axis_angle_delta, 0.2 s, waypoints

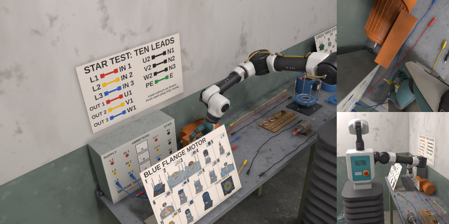R 439 -535 163, 90 -14 -41, -43 -7 -90, 0, tips 18 37 106, 19 55 108, 7 45 63, -10 43 56, -22 41 51. Base. Camera 1096 345 1004, -46 -72 -52, -81 58 -9

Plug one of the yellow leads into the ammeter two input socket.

position: 0.2 0.0 -0.1; rotation: -0.33 0.94 -0.01 0.1; thumb: 0.2 1.7 -0.9; index: 0.5 -2.0 -1.8; middle: 0.0 -0.1 0.1; ring: 0.0 -0.1 0.0; little: 0.1 0.0 0.0
base: 1.9 0.6 -0.5
